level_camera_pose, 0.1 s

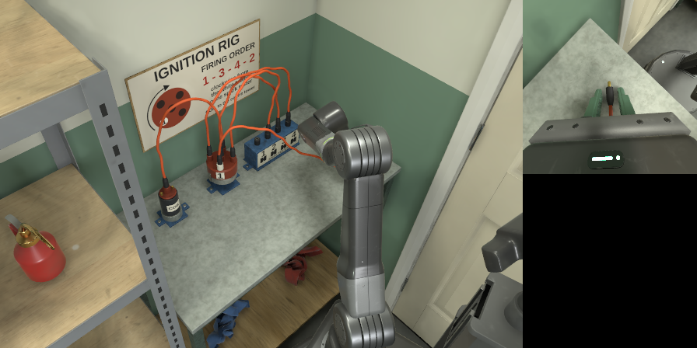R 297 1066 987, 41 91 0, 1 0 -100, 28. Camera 1099, 1 74 67, 100 -1 0
R574767497541591500501500400028

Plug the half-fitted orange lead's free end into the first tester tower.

R574769497541591501501500400028
